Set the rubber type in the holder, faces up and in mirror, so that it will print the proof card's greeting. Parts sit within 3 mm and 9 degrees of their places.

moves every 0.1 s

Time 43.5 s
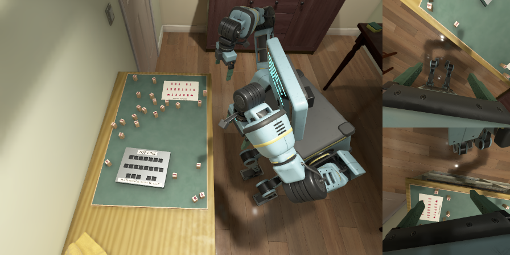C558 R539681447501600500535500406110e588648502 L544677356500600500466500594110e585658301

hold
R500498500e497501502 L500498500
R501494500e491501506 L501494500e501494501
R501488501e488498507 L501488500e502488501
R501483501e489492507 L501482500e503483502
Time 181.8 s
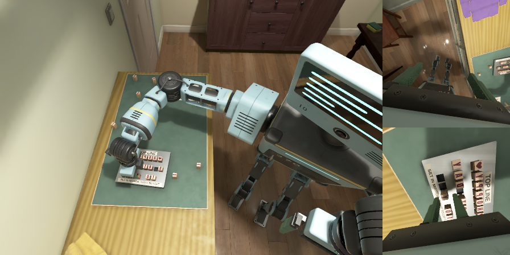C558 R442723336500600500512500599031e481660402 L564630260500600500416500554110e632611250

R496489528
R494494543500501500500
R492498554
R491501560500501500500
R492501562500502500500
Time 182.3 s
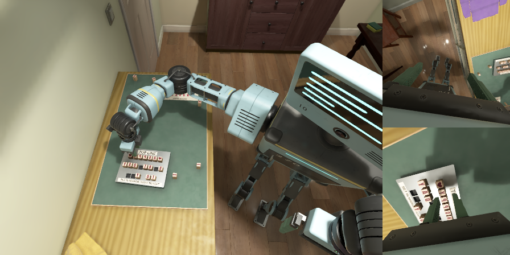C558 R439720364500600500515500599031e489667419 L564630260500600500416500554110e632611250

R492500562e522515530
R491500561501502500500
R491501561
R491501562500501500500
R491500562500501500500
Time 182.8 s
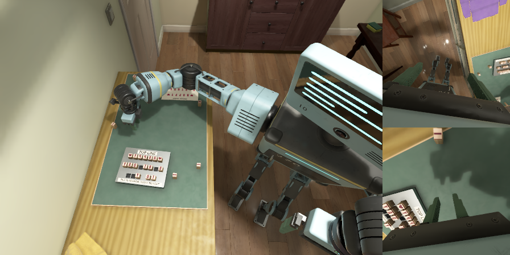C558 R434720398500600499517501598031e501675432 L564630260500600500416500554110e632611250

R491500561501502500500
R491501561501502500500
R491501561
R491501562501501500500
R491502561501502500500
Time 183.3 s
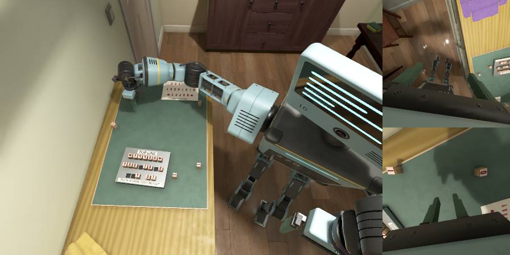C558 R430720432501600500520500598031e506676437 L564630260500600500416500554110e632611250

R491505557500502501500
R491507552
R493508540501501501500
R494508527
R496506515
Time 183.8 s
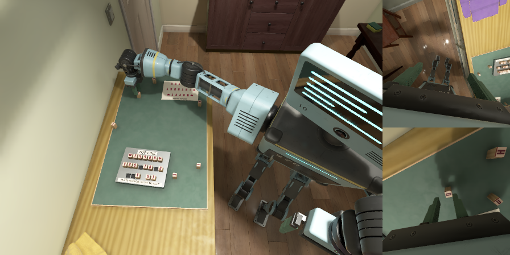C558 R428724455500600499522500597031e502673433 L564630260500600500416500554110e632611250

R498502506
R499500502
hold
hold
hold
R500504500
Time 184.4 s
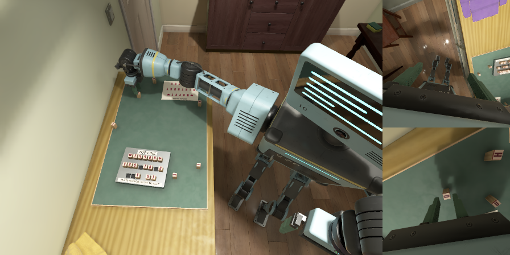C558 R427724456500600500522500598031e501672432 L564630260500600500416500554110e632611250

R500509500500501500500
R500511500
R500511500
R500510500
R500507500
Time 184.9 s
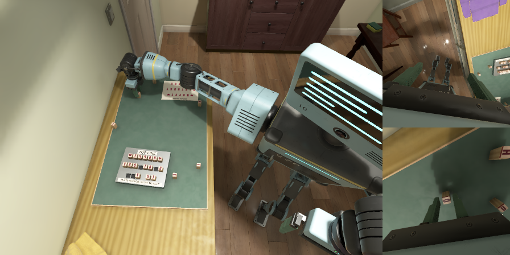C558 R427730456500600500523500597031e501674432 L564630260500600500416500554110e632611250

R500503500
hold
R500500500500500500469
hold
hold
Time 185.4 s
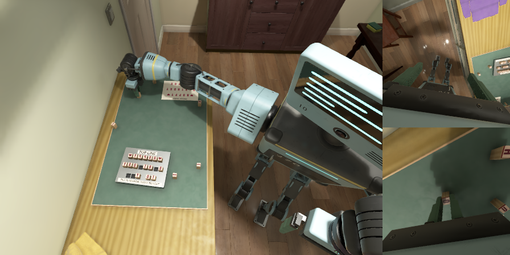C558 R427730456500600500523500597018e501674432 L564630260500600500416500554110e632611250

hold
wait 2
R500494498
R501487494
R502480484
R503474472500499499500
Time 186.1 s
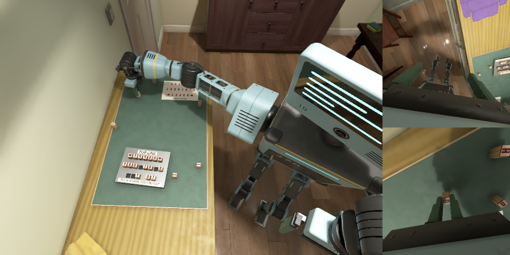C558 R428725452500600500523500597017e503674434 L564630260500600500416500554110e632611250

R504472457
R506475447500498500500
R506483441
R506491439499499499500
R506497438499498499500
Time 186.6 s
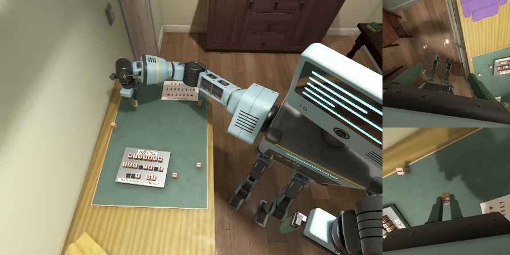C558 R430714424500600501521499598017e504674436 L564630260500600500416500554110e632611250

R506499437
R505500437499498500500
R505500438
R506500438499499499500
R506500438500498499500
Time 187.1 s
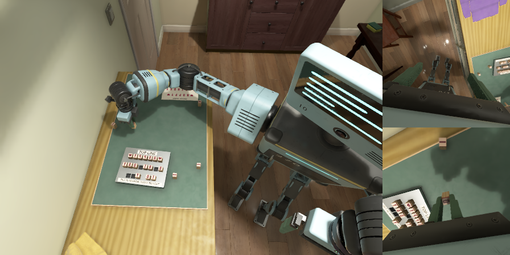C558 R433714390500600500518500598017e497672429 L564630260500600500416500554110e632611250

R505500438500498500500
R505500438
R506500439499499500500
R506501439499498500500
R506504442500498500500
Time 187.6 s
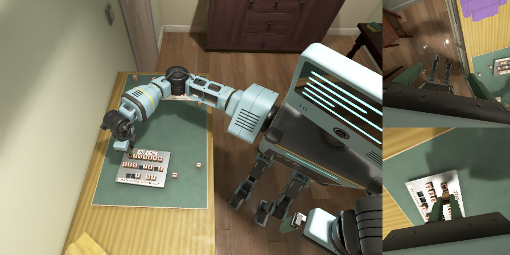C558 R435715355500600500514500599017e486663413 L564630260500600500416500554110e632611250

R505507448
R503509460499499500500
R502508472499499500500e493497479 Le500499500
R501505485
R501503494
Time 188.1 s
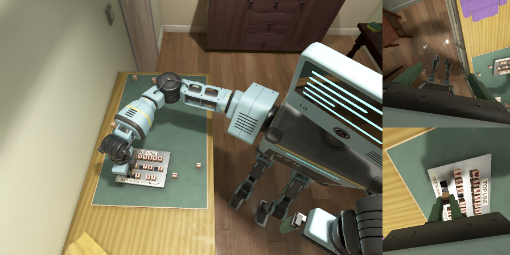C558 R437719336500600500513499599017e480659399 L564630260500600500416500554110e632611250

hold
hold
hold
R500503500
R500507500
R500512500
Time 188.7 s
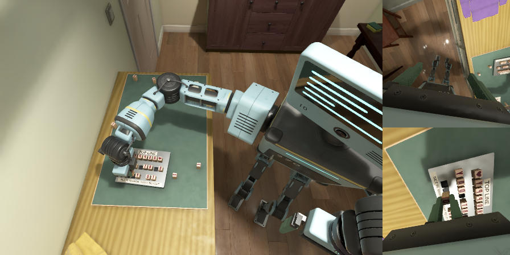C558 R437720335500600500513500599017e480659399 L564630260500600500416500554110e632611250

R500516499
R500516500
R500515500
R500512500
R500509500
